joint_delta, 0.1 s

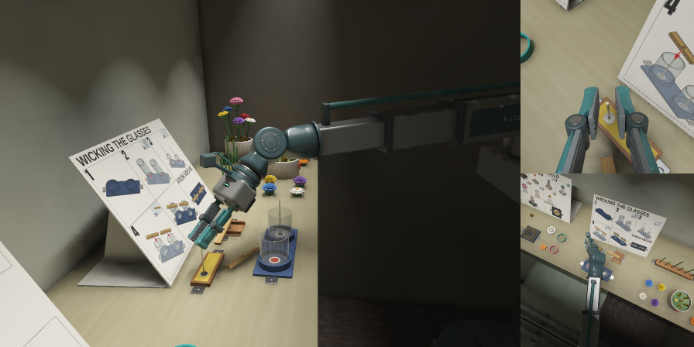R joints -22 87 149 130 29 -44 141, 851 405 93, 51 57 -65, 74 -67 0, 16. Torso joints 588. Base. Camera 631 950 408, 17 -93 -31, -99 -17 -4

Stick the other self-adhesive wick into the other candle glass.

R500500500500500500500484 B500500500
